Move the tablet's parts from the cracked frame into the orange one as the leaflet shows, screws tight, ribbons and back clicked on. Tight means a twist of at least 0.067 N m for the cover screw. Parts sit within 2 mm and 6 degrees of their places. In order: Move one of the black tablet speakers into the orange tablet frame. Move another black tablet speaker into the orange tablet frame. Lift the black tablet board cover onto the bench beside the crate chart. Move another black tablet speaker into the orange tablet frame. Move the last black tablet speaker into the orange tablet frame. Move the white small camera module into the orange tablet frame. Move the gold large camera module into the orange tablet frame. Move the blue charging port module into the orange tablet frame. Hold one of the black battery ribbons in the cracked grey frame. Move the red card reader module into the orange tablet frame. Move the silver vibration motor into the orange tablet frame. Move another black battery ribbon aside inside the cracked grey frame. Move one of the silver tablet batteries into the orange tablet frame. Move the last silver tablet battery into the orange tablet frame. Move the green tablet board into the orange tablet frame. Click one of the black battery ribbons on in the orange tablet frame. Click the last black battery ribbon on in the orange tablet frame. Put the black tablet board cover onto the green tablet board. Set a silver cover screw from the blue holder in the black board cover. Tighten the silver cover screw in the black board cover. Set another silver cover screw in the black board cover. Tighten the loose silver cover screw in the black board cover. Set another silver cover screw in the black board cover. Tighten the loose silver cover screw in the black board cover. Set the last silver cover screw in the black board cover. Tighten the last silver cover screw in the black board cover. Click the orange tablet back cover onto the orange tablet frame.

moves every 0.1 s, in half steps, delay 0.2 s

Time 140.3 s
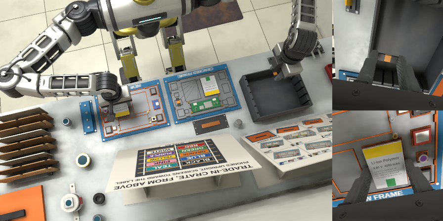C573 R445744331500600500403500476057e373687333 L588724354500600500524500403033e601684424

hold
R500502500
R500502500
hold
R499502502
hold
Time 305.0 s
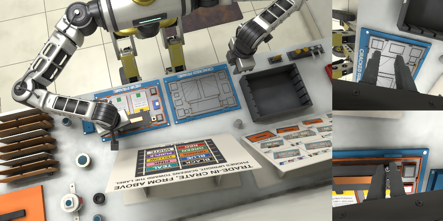C573 R445742307500600502403500476008e379703329 L551721358500600500524500403025e599677410

R501500498500608500500
R501500498501608498500
R501500498498608499500
R503500499498608499500
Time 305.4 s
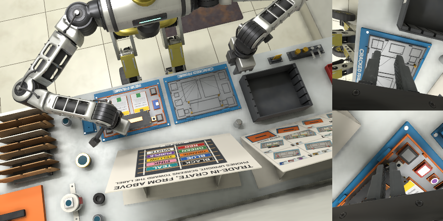C573 R445742307500600502415499553008e379704330 L551721358500600500524500403025e599677410

R503500499500608500500
R503500499500608500500
R503500499498608499500
R503500499498608499500
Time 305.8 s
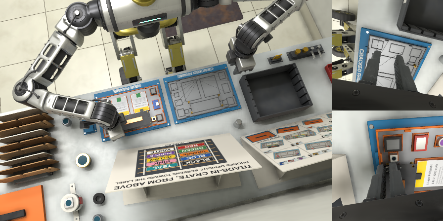C573 R445742307501600501479499598008e379704330 L551721358500600500524500403025e599677410

R501500498498608499500e497496501
R501500498500608500500
R500500500500608500500
R501500498498608499500
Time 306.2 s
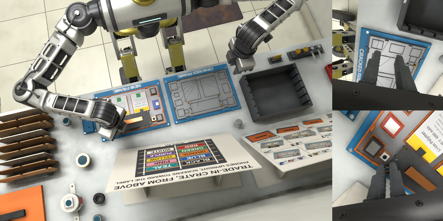C573 R445742307501600499556500583008e379704330 L551721358500600500524500403025e599677410

R501500498498608499500
R501500498500608500500e498484499
R501500498500608500500
R501500498498608499500
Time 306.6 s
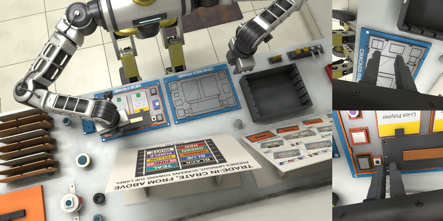C573 R445742307500600499600500508008e379704330 L551721358500600500524500403025e599677410

R501500498498608499500
R501500498500608500500
R501500498500608500500
R501500498500608500500e501498498
